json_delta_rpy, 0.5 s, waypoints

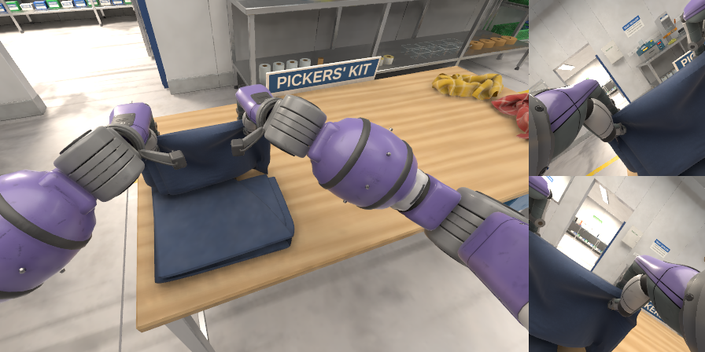R 632 -139 984, 54 3 -84, 84 5 54, 3, tips 15 29 124, 21 48 125, 5 47 126, -12 48 122. L 634 53 983, 54 -5 -84, -84 7 -54, 5, tips 15 -27 124, 21 -47 125, 3 -47 125, -13 -47 122. Base. Head -19 45. Camera 171 -27 1291, 67 -23 -71, -33 -95 0

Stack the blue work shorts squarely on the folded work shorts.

{"right": {"position": {"x": -24.3, "y": 0.4, "z": -18.3}, "rotation": {"roll": 0.3, "pitch": -2.7, "yaw": 0.0}, "grip": 0.00, "thumb": {"thumb_x": 5.0, "thumb_y": 40.4, "thumb_z": -19.1}, "index": {"index_x": -3.3, "index_y": -23.3, "index_z": -12.7}, "middle": {"middle_x": 0.4, "middle_y": -12.1, "middle_z": -7.0}, "ring": {"ring_x": 0.1, "ring_y": -0.4, "ring_z": -0.2}}, "left": {"position": {"x": -24.9, "y": 0.1, "z": -17.4}, "rotation": {"roll": -0.4, "pitch": -3.0, "yaw": 0.0}, "grip": 0.00, "thumb": {"thumb_x": 4.8, "thumb_y": -39.0, "thumb_z": -17.2}, "index": {"index_x": -3.5, "index_y": 22.9, "index_z": -12.5}, "middle": {"middle_x": 3.2, "middle_y": 11.7, "middle_z": -7.0}, "ring": {"ring_x": 0.2, "ring_y": 0.9, "ring_z": -0.4}}, "base": {"forward": -0.1, "left": 0.1, "turn_left": 0.0}}
